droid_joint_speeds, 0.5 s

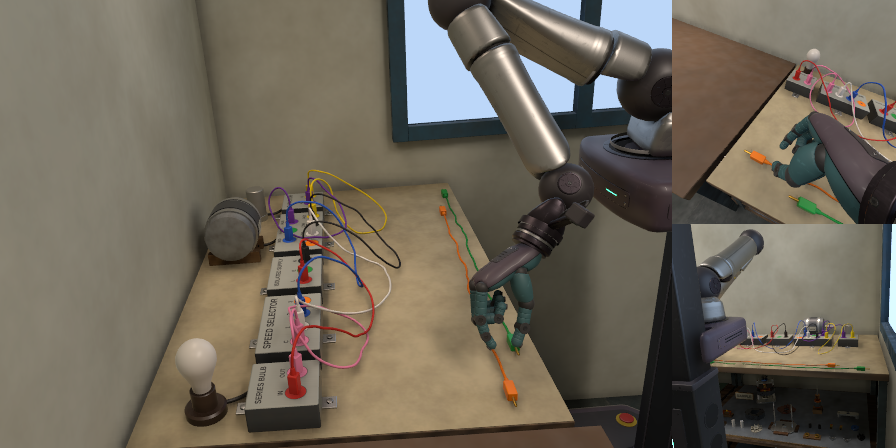R joints 9 64 48 134 25 -57 -18, 376 261 65, 1 40 -92, 100 4 3, 11, tips 15 28 124, 15 65 126, 6 44 74, -10 40 66, -21 39 59. Torso joints 716. Base. Camera 600 985 580, 0 -92 -40, -100 3 -8

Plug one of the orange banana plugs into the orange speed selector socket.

[0.00, 0.07, -0.01, -0.01, -0.06, -0.02, 0.06, 0.88, 0.000, 0.000, 0.000, 0.000, 0.000, 0.000, 0.000, 0.000, 0.000, 0.000, 0.000, 0.000, 0.000, 0.000, 0.000, 0.000, 0.000, 0.000, 0.000]
